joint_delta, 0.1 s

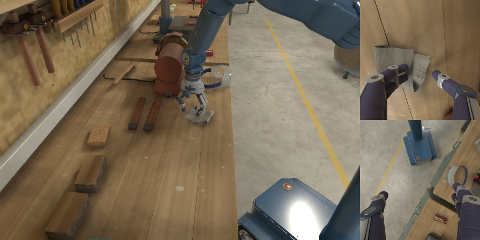R joints 127 -13 38 10 -102 -66, 621 -93 1230, -25 0 -97, 23 97 -6, 126, tips 0 -75 146, 12 74 147, -12 74 147. L joints 121 38 92 -40 -28 -146, 500 434 878, 0 0 -100, 85 52 0, 48, tips 0 33 146, 12 -32 147, -12 -32 147. Torso joints 822. Camera -186 1029 1491, 64 -49 -59, -61 -79 0

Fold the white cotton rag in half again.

R501500502500500500500t500500500i500500500m500500500 L492492467545482457501t500501500i500499500m500499500
